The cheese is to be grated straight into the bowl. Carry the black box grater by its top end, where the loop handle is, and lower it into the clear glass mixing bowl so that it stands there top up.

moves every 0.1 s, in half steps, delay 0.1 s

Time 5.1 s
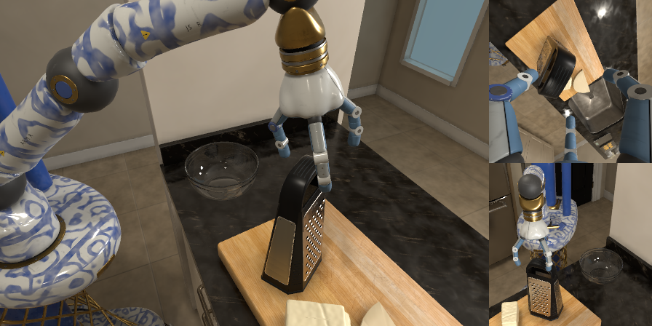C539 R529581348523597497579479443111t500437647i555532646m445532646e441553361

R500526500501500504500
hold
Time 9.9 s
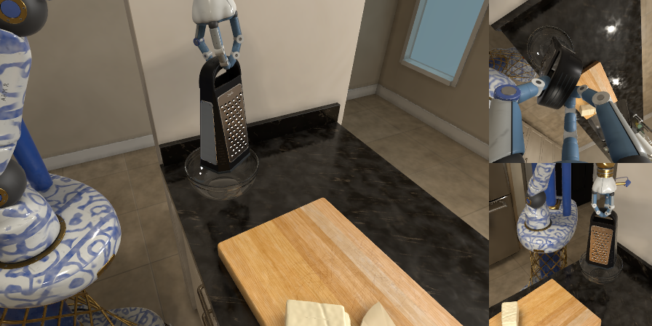C539 R490569421519598497580483443020t500458646i505502645m495502645e409532387

hold
hold
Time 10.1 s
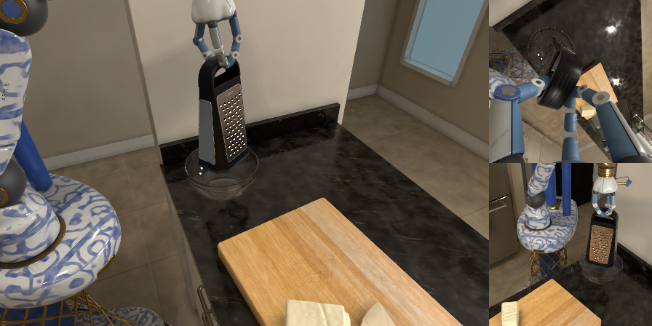C539 R490569421519598498580483443020t500458646i505502645m495502645e409532387

R499512498501500502500
R499530498
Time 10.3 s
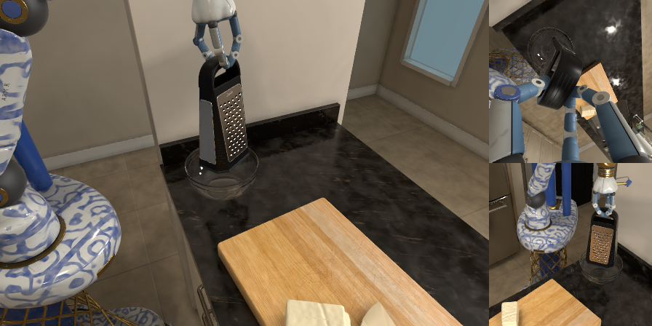C539 R490569421519598498580483443020t500458646i505502645m495502645e409532387

R499544498502500503500
R499552498
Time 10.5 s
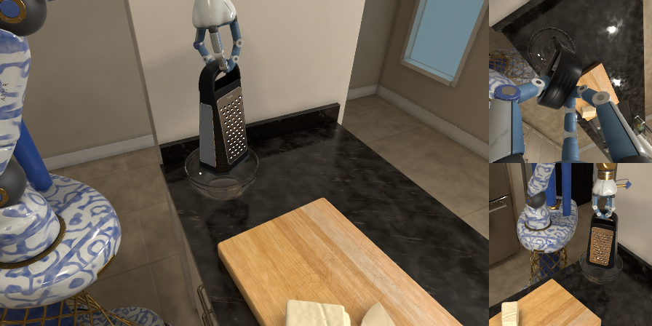C539 R490572421519598498580484442020t500458646i505502645m495502645e409531387

R499556498
R499556498503500500500
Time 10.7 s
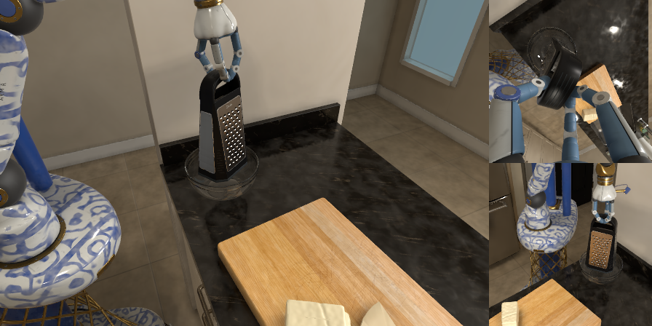C539 R490580421518598499580485442020t500458646i505502645m495502645e407531386

R499548498
R499538498
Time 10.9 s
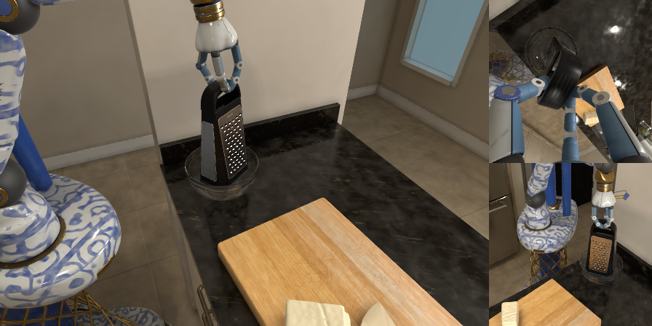C539 R490585421518598499580485442020t500458646i505502645m495502645e407530386

R499526498
R497516500
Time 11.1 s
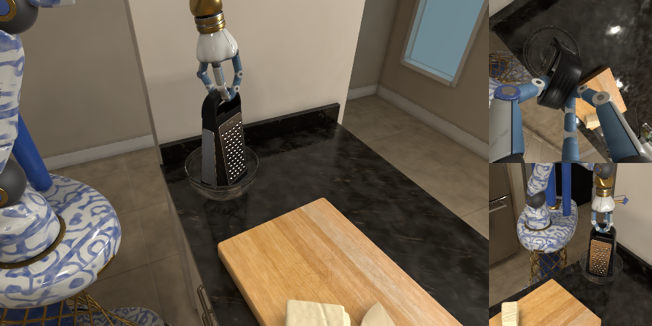C539 R490589421517598499580485442020t500458646i505502645m495502645e407530385

R499506498
R499502498
